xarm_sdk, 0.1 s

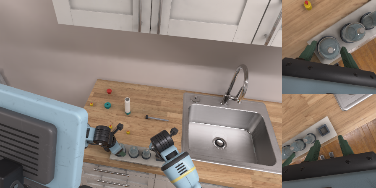R 492 -331 131, 32 -5 -95, -17 -98 -1, 51. L 504 -103 42, 31 -23 -92, -61 -79 -1, 68. Base. Camera -45 -360 1040, 69 19 -70, 29 -96 2
right.set_servo_cartesian([491.8, -331.2, 130.5, -179.6, -19.0, -10.2])
right.set_gripper_position(392)
left.set_servo_cartesian([503.9, -103.1, 41.9, -179.5, -22.9, -37.7])
left.set_gripper_position(525)
base.move(0.0, 0.0, 0.0)

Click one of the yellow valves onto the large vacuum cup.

right.set_servo_cartesian([491.6, -331.2, 130.8, -179.6, -19.0, -10.2])
left.set_servo_cartesian([503.7, -102.2, 48.9, -179.5, -22.9, -37.7])
